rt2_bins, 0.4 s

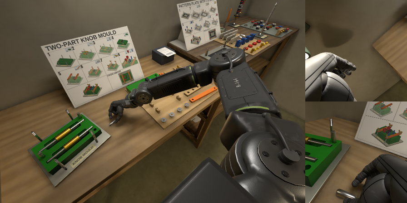R 531 -155 25, -12 56 -82, 98 20 0, 13, tips 13 21 105, 13 57 106, 5 36 63, -8 34 56, -18 33 50. L 476 343 345, 0 0 -100, -100 0 0, 81, tips 13 10 103, 18 -89 104, 3 -90 105, -11 -90 102, -24 -88 86. Base. Head -38 46. Camera 116 -50 537, 55 -43 -72, -62 -78 0

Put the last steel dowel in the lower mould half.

0 128 128 120 128 128 128 215 128 128 128 128 128 128 128 128 128 128 128 128 128 128 128 128 128 128 128 128 128 0 128 128 128 128 128 128 128 128 128 128 128 128 128 128 128 128 128 128 128 128
